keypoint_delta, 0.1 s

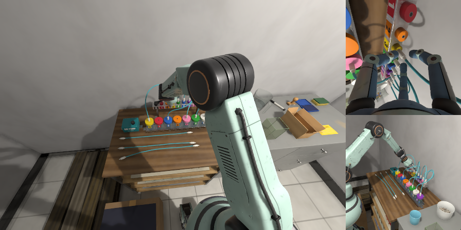R -3 560 612, 12 76 64, 12 -65 75, 29, tips 0 -21 147, 20 12 147, -20 12 146. Base. Head -6 50. Camera 1552, 0 77 64, 100 0 0

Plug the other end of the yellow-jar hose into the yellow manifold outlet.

R500501500501496503500502496t500499500i499500500m500499500 B500500500
